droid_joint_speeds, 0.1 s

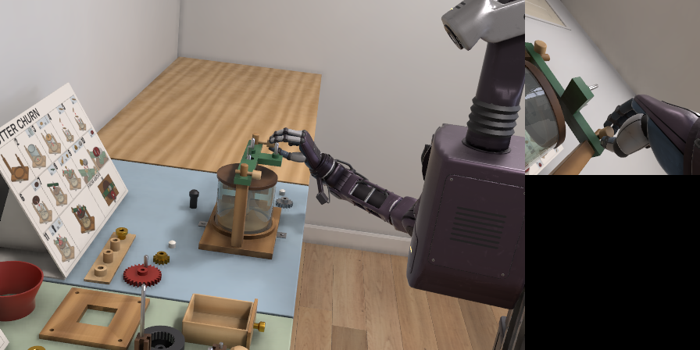R joints -2 41 29 70 -13 61 48, 461 -478 184, 99 14 1, -4 25 97, 10, tips 13 27 104, 20 50 105, 5 49 105, -8 36 47, -18 35 43. Torso joints 693. Base. Camera 157 967 710, 20 -90 -38, -96 -26 10

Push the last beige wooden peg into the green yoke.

[0.10, 0.01, -0.07, -0.09, -0.02, 0.02, -0.02, 1.00, 0.000, 0.000, 0.000, 0.000, 0.000, 0.000, 0.000, 0.000, 0.000, 0.000, 0.000, 0.000, 0.000, 0.000, 0.000, 0.000, 0.000, 0.000, 0.00]
